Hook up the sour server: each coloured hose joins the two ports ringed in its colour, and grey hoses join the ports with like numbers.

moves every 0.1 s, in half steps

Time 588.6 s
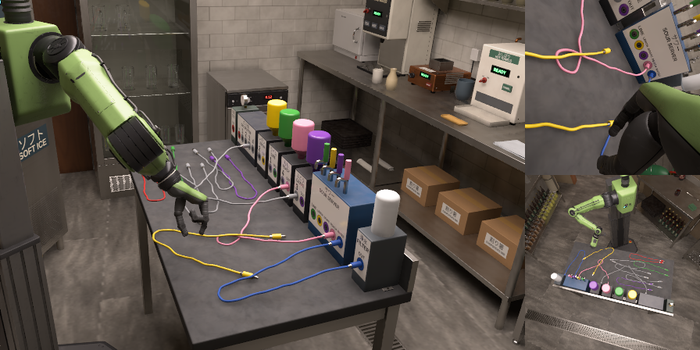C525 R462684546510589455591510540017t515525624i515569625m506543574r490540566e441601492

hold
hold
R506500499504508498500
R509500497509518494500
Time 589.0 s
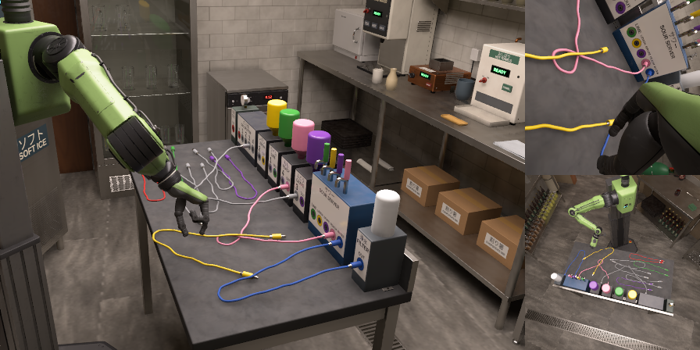C525 R463684545509589456593508537017t515525624i515569625m506543574r490540566e441601492

R512500496511526491500
R515500496514530490500
R515498496515532488500
R517498497515532488500
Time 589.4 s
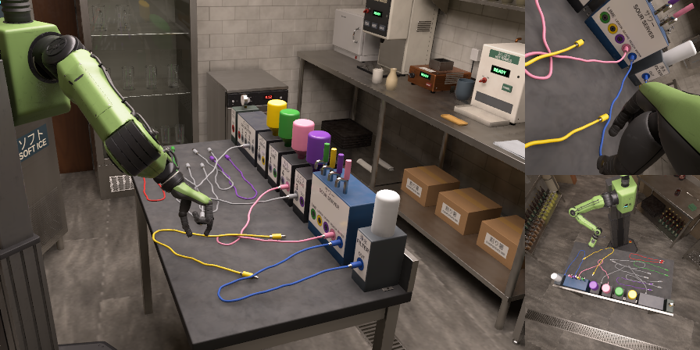C525 R466684545507593464599498515017t515525624i515569625m506543574r490540566e440604492

R517500497515532488500
R516498494515532488500
R516498494515532488500
R515498496516532487500
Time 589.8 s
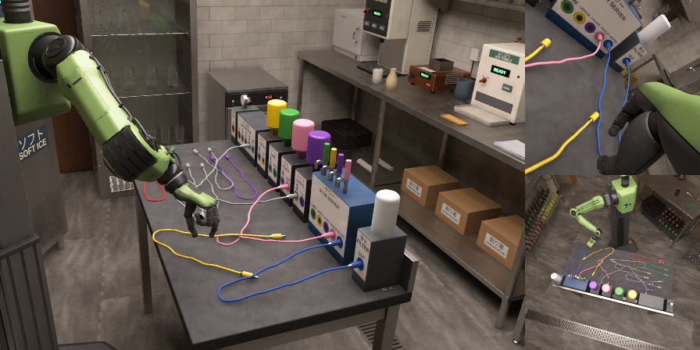C525 R469684544507596472599490493017t515525624i515569625m506543574r490540566e438607492

R516498494516532487500
R516498494516530487500
R515498496516530487500
R515498496514532486500
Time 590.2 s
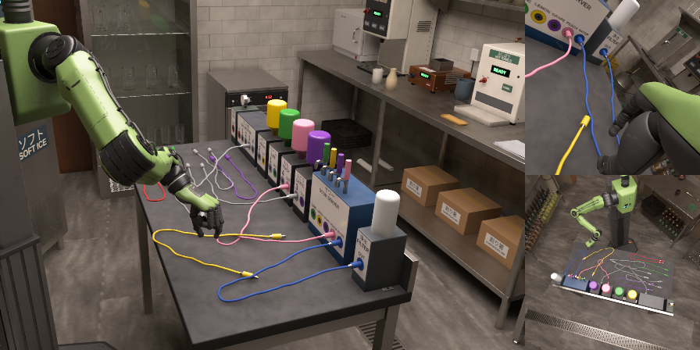C525 R473684543512598483592482465017t515525624i515569625m506543574r490540566e437610493

R514498493514532486500
R513498494514530486500
R515498496514530486500
R515498496517530485500
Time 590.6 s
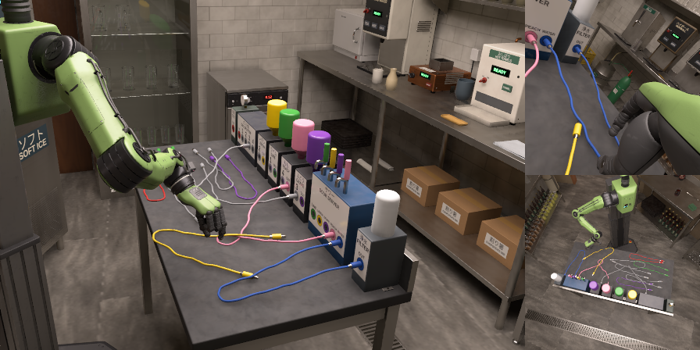C525 R476684542520598491578479442017t515525624i515569625m506543574r490540566e435614494

R513498494515530484500
R513500494515530484500
R513500494515530484500
R515500496515530484500
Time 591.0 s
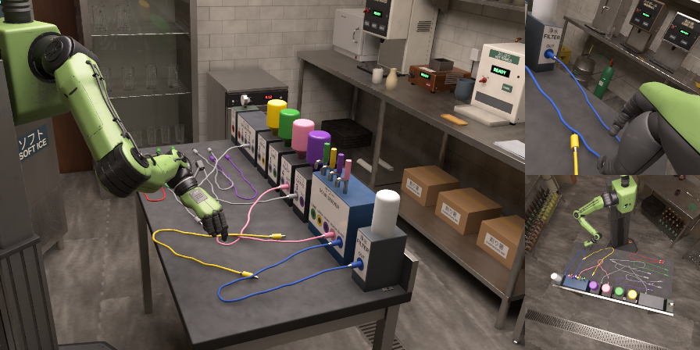C525 R480683541530595497560479423017t515525624i515569625m506543574r490540566e433618495

R515502496515530484500
R513502494515530484500
R513500494513530484500
R514502497513532484500
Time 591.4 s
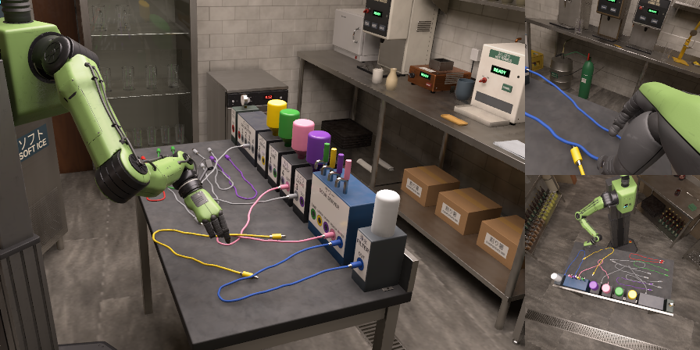C525 R483684540541591499538482409017t515525624i515569625m506543574r490540566e432622497

R514504497515530484500
R512506496515530484500
R512514493514532486500
R511526495512532489500
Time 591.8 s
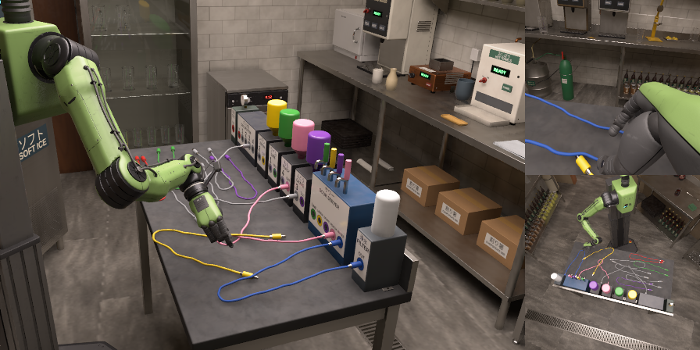C525 R486686539551586498513490401017t515525624i515569625m506543574r490540566e430628501

R508538496512532493500
R502548497512528496500
R497550501510524499500
R494546501508518503500
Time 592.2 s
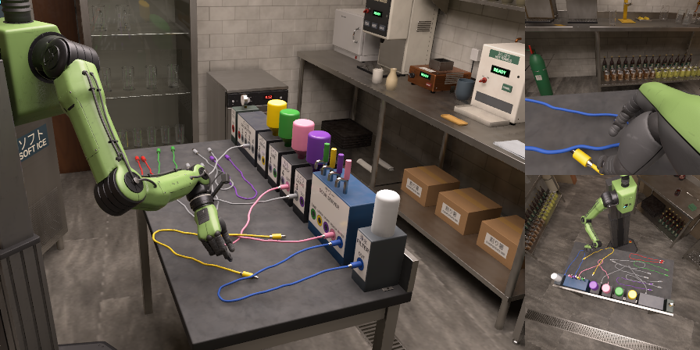C525 R487696539551586494493498400017t515525624i515569625m506543574r490540566e427636507

R496528502
R499508502502502501500
R499500502
hold
Rt500499500
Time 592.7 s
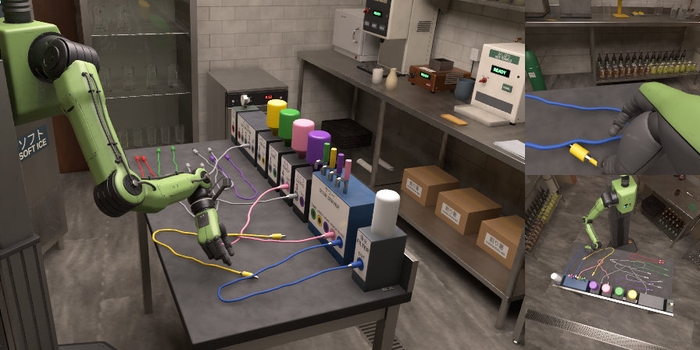C525 R487699539551586494490499400017t515524624i515569625m506543574r490540566e426639510

R504494508498494503500t500504499i500496499m500500499r500500499
R508490513497488505500t500501500i500499500m500501500r500500499
R508508510500490507500t500503500i500497500
R504530505503494507500t500505499i500495499m500500497r500500497
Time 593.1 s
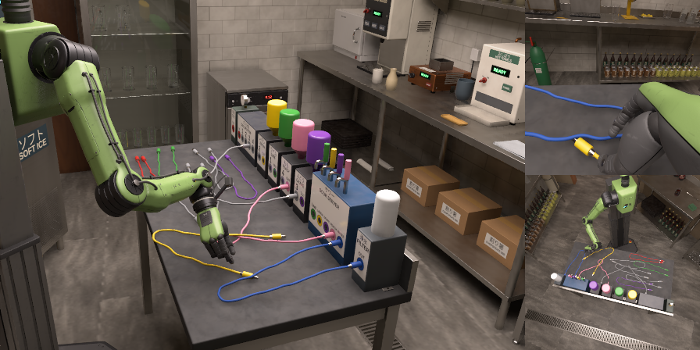C525 R488700541547588497497498400013t515527624i516566625m506544574r490540565e426639510

R502536501504498505500t500498500i500501500m500500501r500500501
R500534500505500503500t500497501m500500501
R500530500r500500502
R500526500503500502500
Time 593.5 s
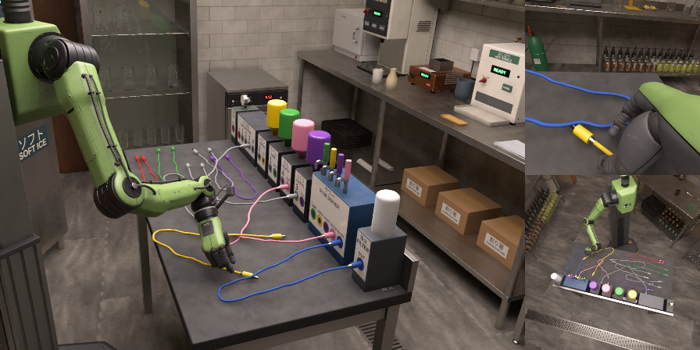C525 R488706541545589500497501400016t515525624i516568625m507544574r490540566e425641512

R500520500503500502500
R503516499
R513510494
R524504492499500497500
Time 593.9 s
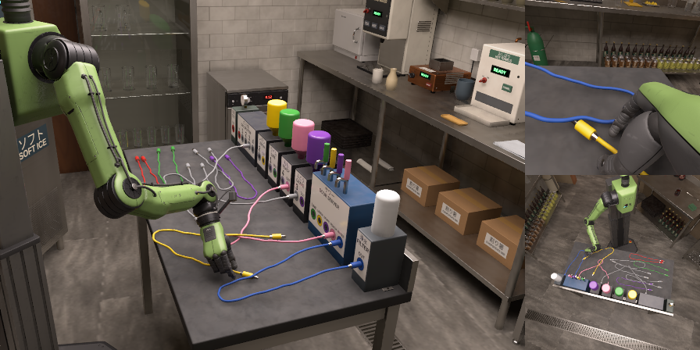C525 R490710540545590501497502400016t515525625i516568625m507544574r490540566e424642513

R531500489499500494500
R533498490
R531502489499500497500
R528504490499500497500
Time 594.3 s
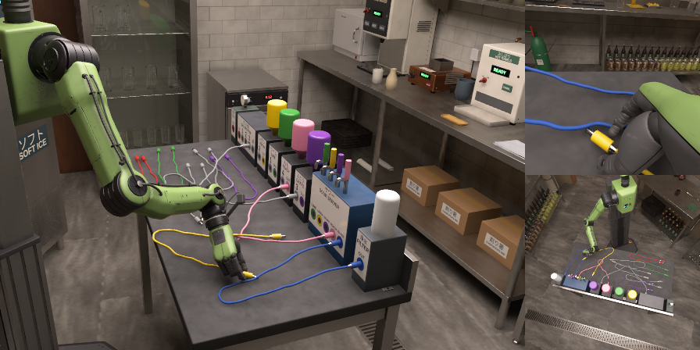C525 R497710538547588500497502400016t515525625i516568625m507544574r490540566e427641515

R518502495
R507502497
Rt499500500i499501501
hold
Rt499506500i499498500
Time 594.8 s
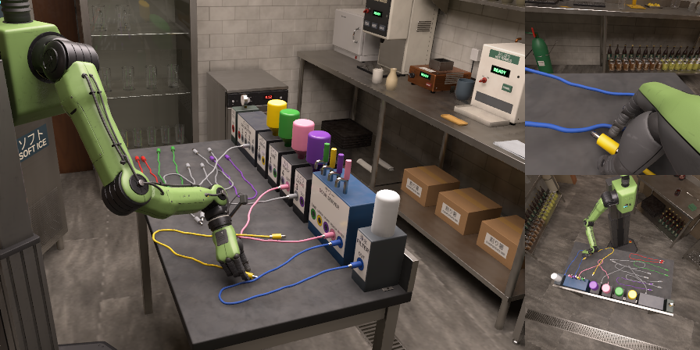C525 R498710537548588500497502400015t515525625i515567626m507544574r490540566e428641515

Rt500506500i500495500
Rt500506500i500494500
Rt500505500
Rt500505500i501494500
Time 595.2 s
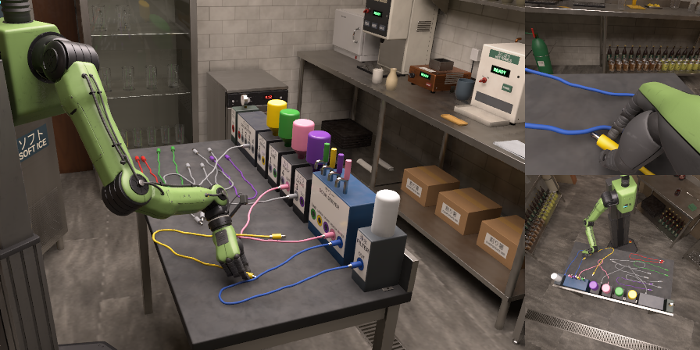C525 R499710537548588500497501400006t515532625i515563626m507544574r490540566e429641515

Rt500505500i501493500
Rt500505498i501494498
Rt501514496i502485495m500500498r500500498
Rt502521493i504478492m500500497r500500497
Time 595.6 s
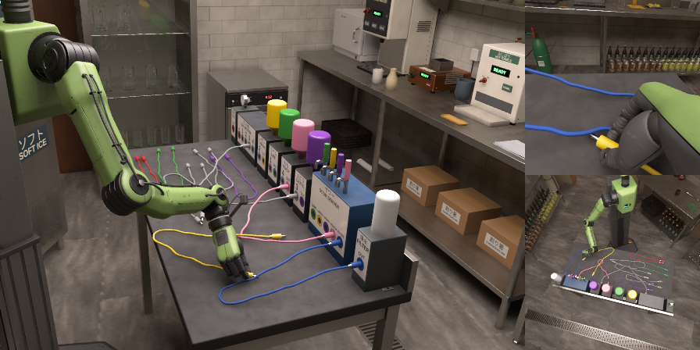C525 R499710537548588500497502400003t515534625i516560626m507544573r490540565e429641515

Rt502523492i504478491m500500497r500500497
Rm500500497r500500497
Ri500478491m500500497r500500497
Rm500500497r500500497
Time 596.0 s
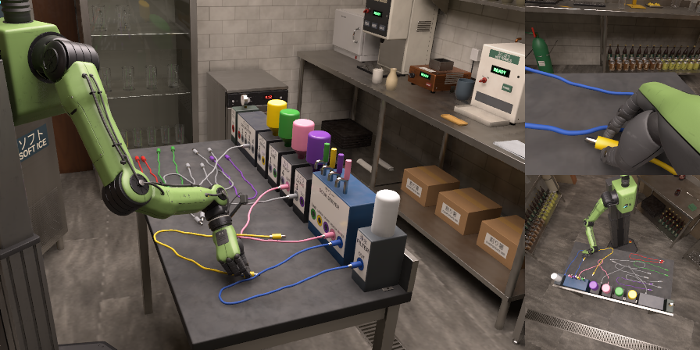C525 R499710537548588500497502400002t515535624i520559626m507544569r490540561e429641515

hold
Rm500500497r500501497
R499498497
R502478497497498498500m500500497r500501498
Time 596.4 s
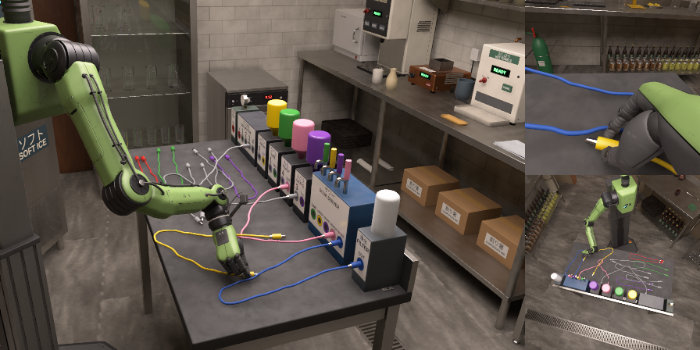C525 R499710537548588500497501400001t513535624i520559626m507544566r490541558e429641515

R504450498494496494500t503518494i499481492m500500497r500501498
R502426508492496490500t505512497i498487496
R500414519493496488500t506510497i498489496m500501498r500501499
R497414534497494491500t506511497i500488496
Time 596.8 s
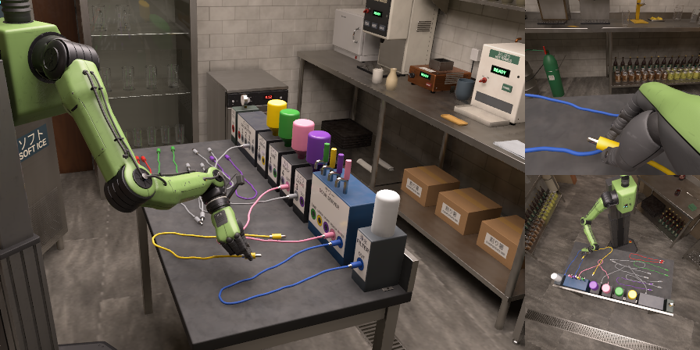C525 R499693540554584498501497400003t514534625i516560626m507545563r490542556e432635511

R497420551501494491500t504514496i502485495
R500436565508496496500t502516495i502483494
R504454574513496499500t501518494i502481493
R506472574514496500500t502520493i503479492
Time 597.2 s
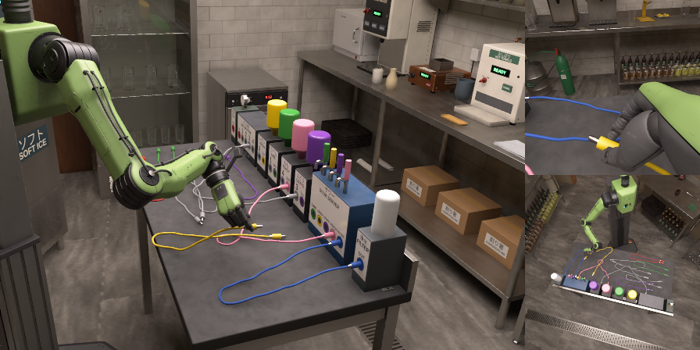C525 R500681555557582505504503400003t513534625i515560626m507545562r490543556e435635514

R507484562513496502500t502518494i503481493
R505492537508498503500t503512497i502487496
Rt504511497i501489496
Rt503511497
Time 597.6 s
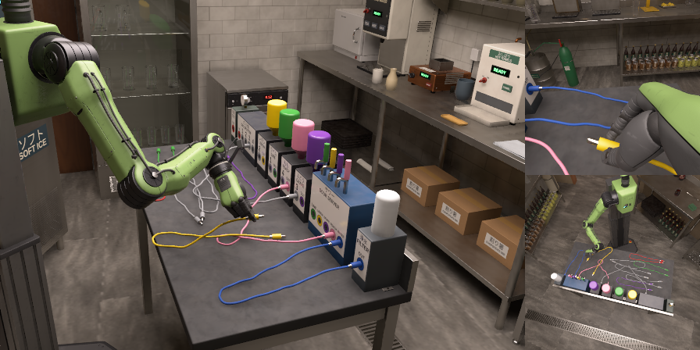C525 R501679561556583510505508400003t512534625i517559626m507545562r490543556e436638520

hold
hold
hold
B502500504
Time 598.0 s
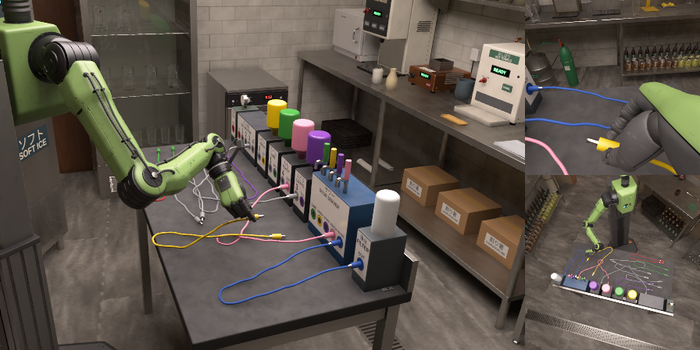C525 R501679561556583510505508400003t512534625i517559626m507545562r490543556e436638519

B506500513
B512500526
R501500506 B518501539
R502502508500500500500 B523501550
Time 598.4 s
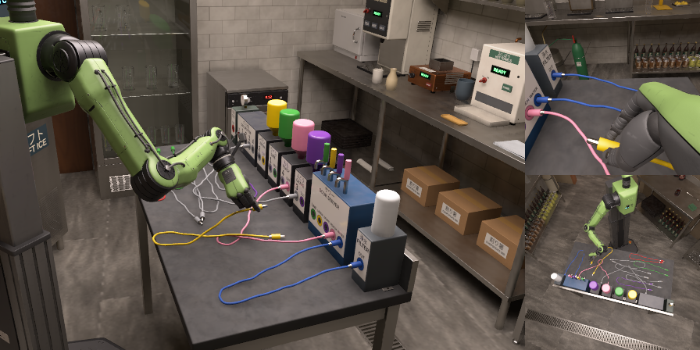C525 R504679580555582515514509401003t512534625i517559626m507545562r490543556e442638530

B527501559
B531502566
R499498502 B533502572
B535503574
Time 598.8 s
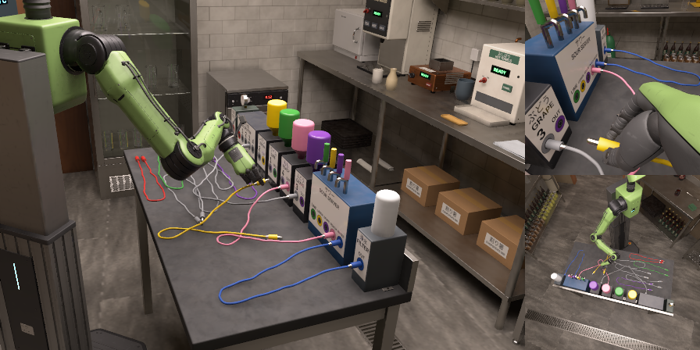C525 R505679624550582526534509406003t512534625i517559626m507545562r490543556e454638561

B536503576
B535503575
B533503571
R497498498 B531502565
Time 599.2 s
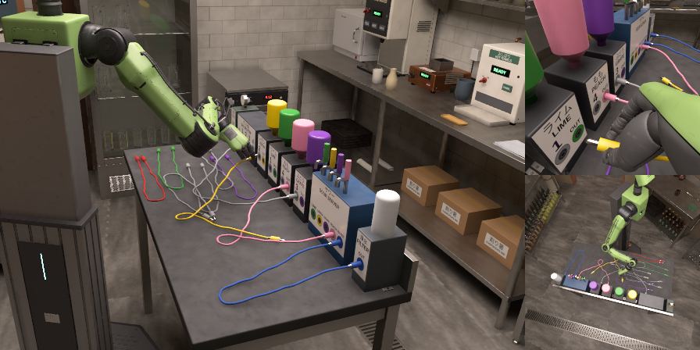C525 R495680673543583536554509416003t512534625i517559626m507545562r490543556e460638599

B528502556
B523501548
B518501538
R501500496 B513501527
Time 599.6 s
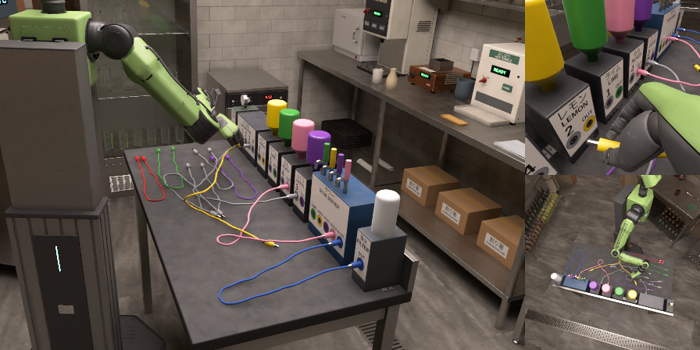C525 R484679700538583542565508425003t511534625i517559626m507545562r490543556e459638625

B507501514
hold
R501498496
hold
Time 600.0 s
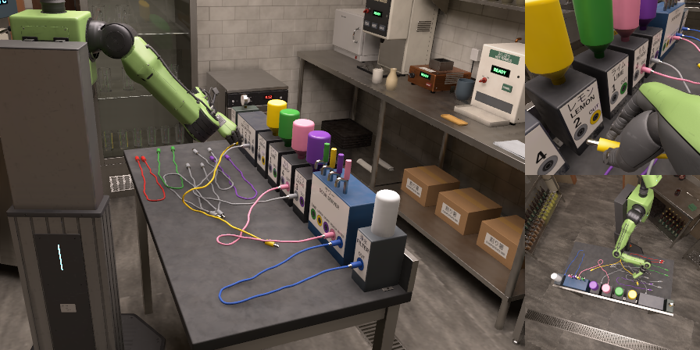C525 R483679702537582542566508425003t511534625i517559626m507545562r490543556e458638629

hold
hold
hold
hold
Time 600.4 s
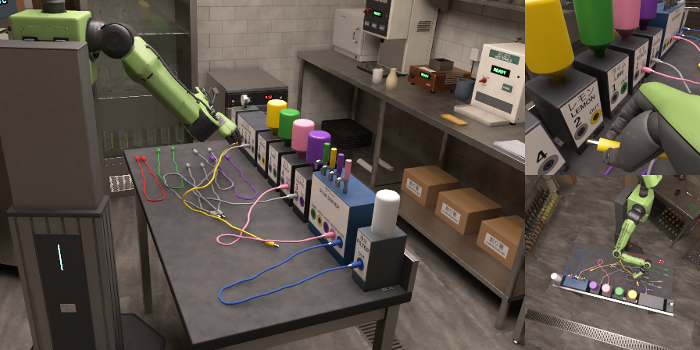C525 R483679702537582542566508425003t511534625i517559626m507545562r490543556e458638629

hold
B500500500
hold
hold
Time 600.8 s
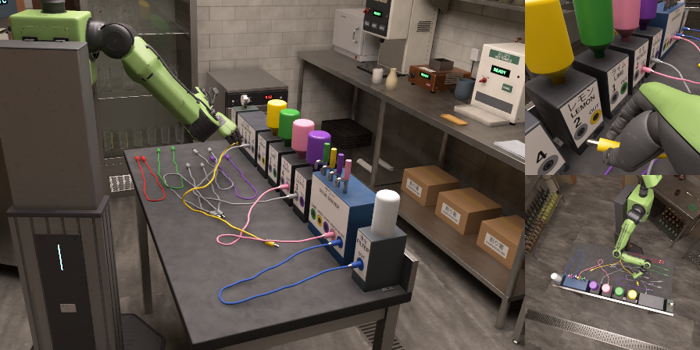C525 R483679702537582543566508426003t511534625i517559626m507545562r490543556e458638629

hold
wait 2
R511510495500508500500
R523520491498518499500
R532528488496524499500
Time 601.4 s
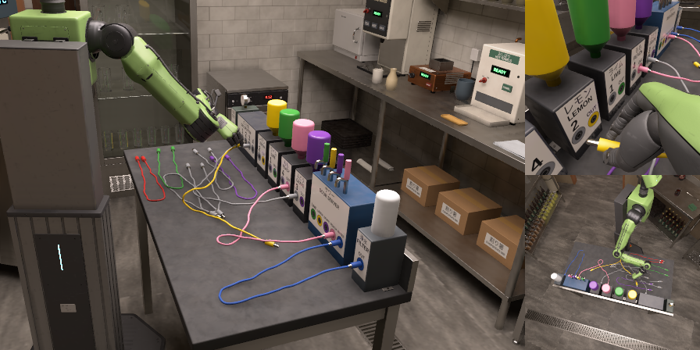C525 R485682701540582540561508421003t511534625i517559626m507545562r490543556e458639630

R537534484493528500500
R537536481490530501500
R534536482486528503500t502511497
R527532482485524504500
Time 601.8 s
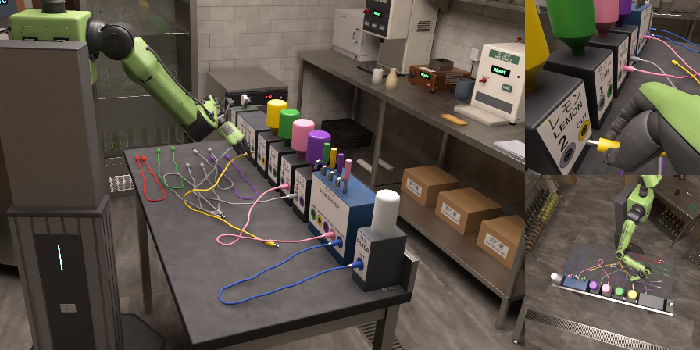C525 R493690696547585524543502410003t511534625i517559626m507545562r490543556e455641636

R521526483485522504500t503513496i501486495
R514518486487516506500t504511497i501489496
R507514490489512505500
R502508494
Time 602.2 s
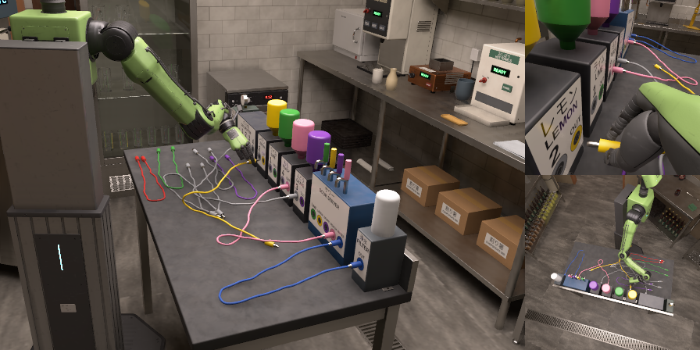C525 R497695693545589509531494405003t510534624i516559626m507545562r490543556e453642643

R501502498499502502500
hold
R500498500500500500500
hold
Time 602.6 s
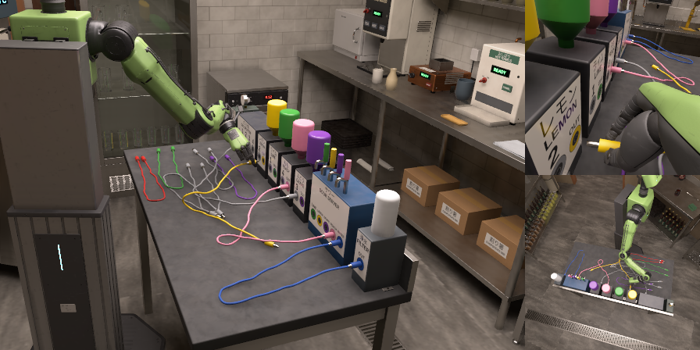C525 R497695693545589508530493405003t510534624i517559626m507545562r490543556e453642643

R509498504
R518498505
R518498505
R514498504
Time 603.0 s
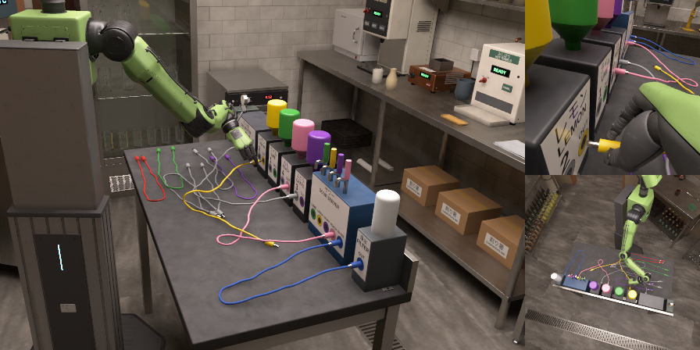C525 R500695693545589508530493405003t510534624i517559626m507545562r490543556e453641645

R511498505
R511498505
hold
hold
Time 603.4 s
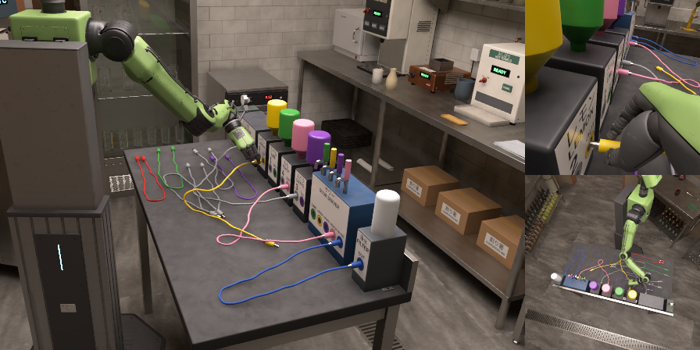C525 R502694694545589508530493405003t510535624i516559626m507545562r490543556e454640646

R502500501t506513496i502487496
Rt505511497i501489497
Rt506512497i501488496
Rt506513496i501486495
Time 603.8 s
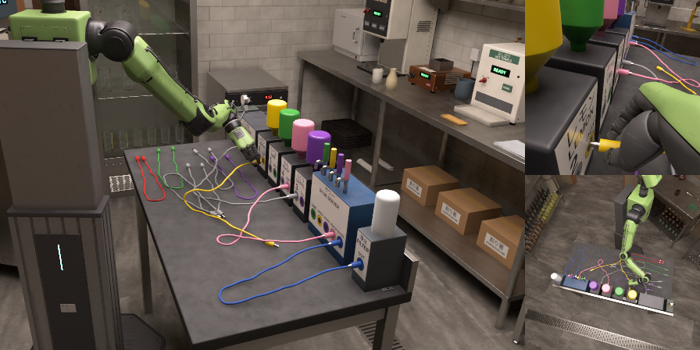C525 R502694694545589508530493405002t510535624i516560626m507545562r490543556e454640646

R503500502t507519494i503479492m500500501
R506500506t508524491i504475489
R507500507502500501500t508527489i505473487
R509500508t509529488i505470486
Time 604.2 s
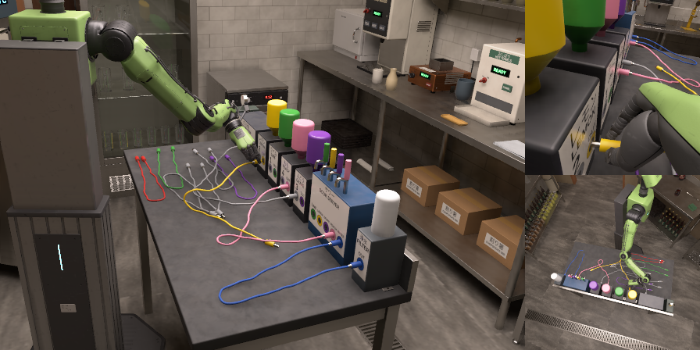C525 R502694694545589508530493405001t509536624i516559626m507545563r490543556e454640647

R511500509502498501500i505470485
R512500511
R514502512503498499500
R516502513
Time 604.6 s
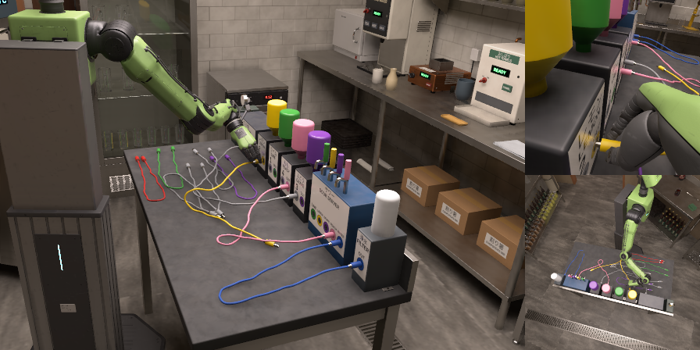C525 R504694695544589509530494405001t509537624i516560626m507545563r490543556e454639648

hold
hold
Rt510526489i505471486
R507502507t505513496i503485495
R503502507t500499500i499500500
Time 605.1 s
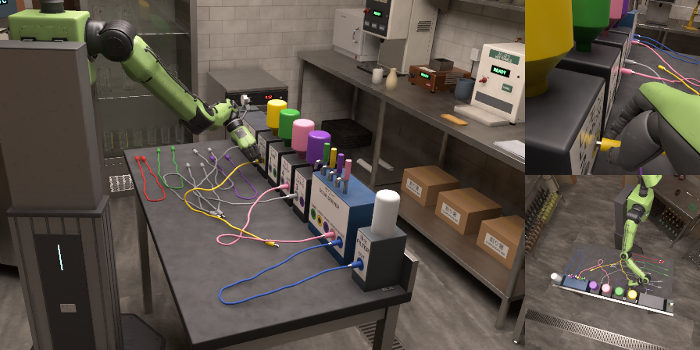C525 R503694695544589509530494405001t508537624i516561626m507545563r490543556e454639648

R502502504t500498500i499501500
R499502502t500497500i499502499
R491502496501492498500t501496500i500502499
R484502492505484496500t502493500i499505499m500499503r500499503
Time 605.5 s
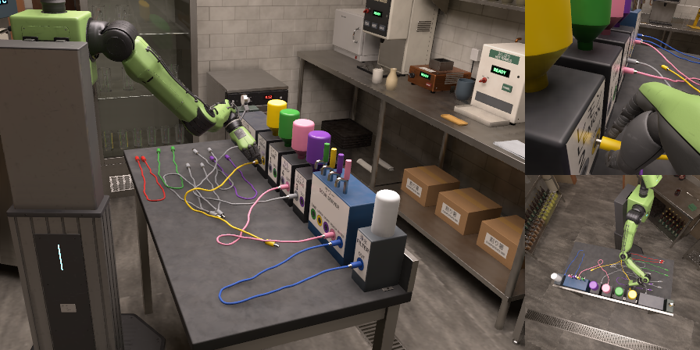C525 R503695696545589512534495406007t509533624i515565626m507545563r490543556e454640646

R483500489505482496500t504494500i500504499m500498504r500499505
R483500489505482496500t505496501i500502500m500497505r500499505
R487504491507482497500i500499500m500500506r500499506
R488504492507482497500r500499505
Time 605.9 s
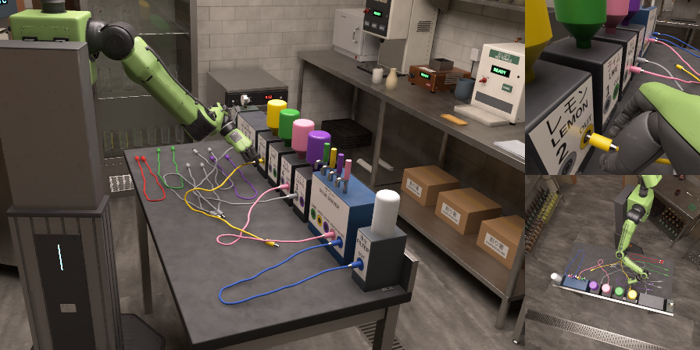C525 R500695694545587521546498411012t513527624i515568625m507542569r490541562e456640636

R488504492507482497500t501500500m499501504
R488502492508484498500
R491502496506490499500t501500500m500500502r500500501
Rm500500502
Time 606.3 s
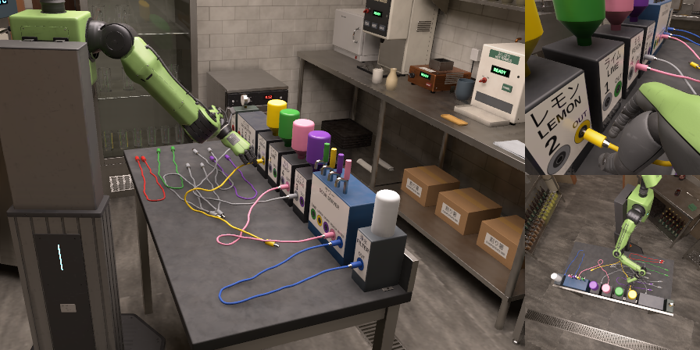C525 R497695693544585530555501417012t514527625i515567625m506543573r490540566e457639629

hold
hold
Rt500505500i500496500
Rt500506500i500495500
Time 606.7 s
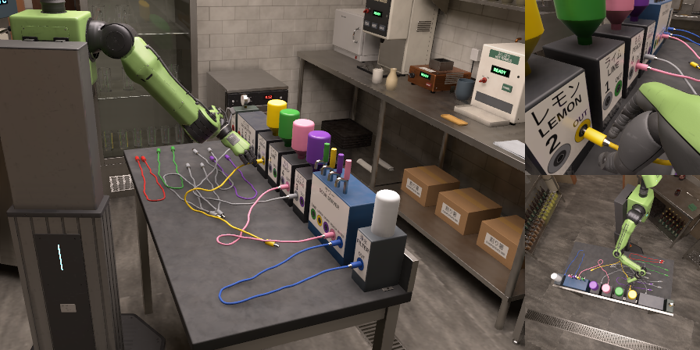C525 R497696693544585530555501417009t515530625i515565625m506543574r490541566e457639629

Ri500495500
Rt500505500i501495500
Rt500505500i501495500
Rt500505500i501495500
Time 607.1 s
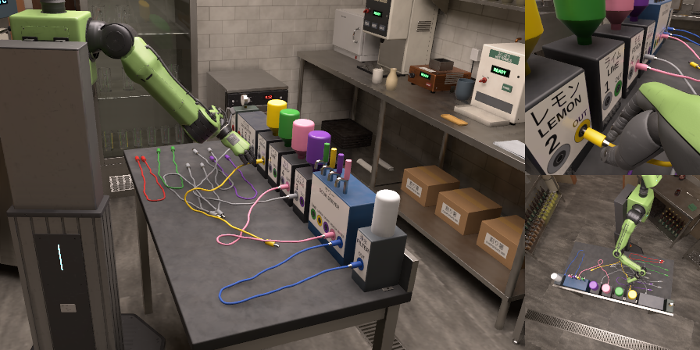C525 R497696693544585530555501417000t515536625i516559626m506543574r490541566e457639629

Rt500505500i500500499
Rt500505500i500501500
Rt500502499i500498499
Rt501509496i501488497m500500498r500500499
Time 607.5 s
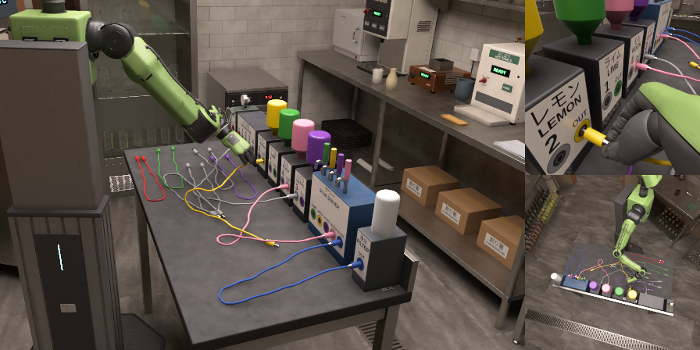C525 R497696693544585530555501417000t515540625i516560626m506543574r490541566e457639629

Rt502514494i503482494m500500497r500500497
Rm500500497
Rt501510497i502489497m500500497r500500497
R502500501t501507498i501492498m500500497r500500497
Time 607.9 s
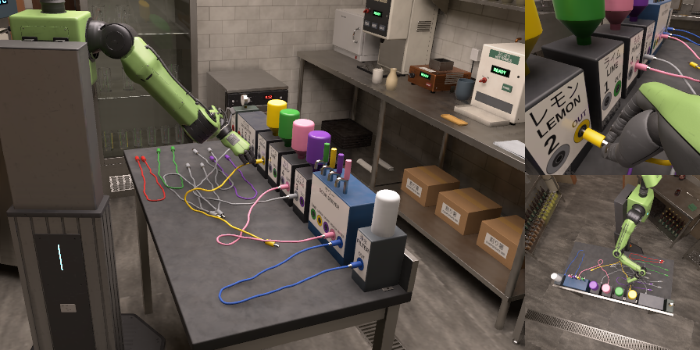C525 R497696693544585530555501417000t515539624i516557626m506543570r490541562e457639629

R503500502m500500497
R505498503r500501499
R507498504t501509497
R512498508498500499500m500500501
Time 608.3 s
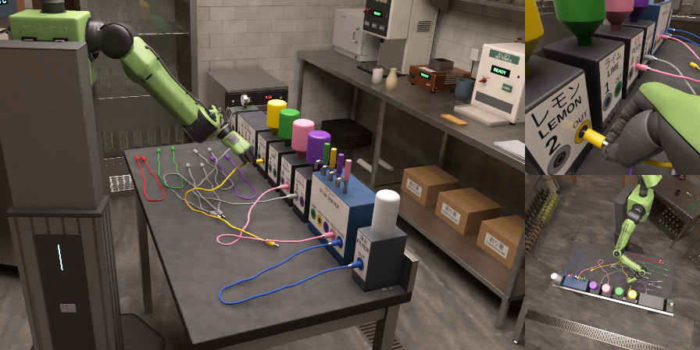C525 R497695693544585530555501417000t514538625i516557626m506543568r490541561e457639629

R517496511r500500501
R522498514
R528498516m500500501
R528498516
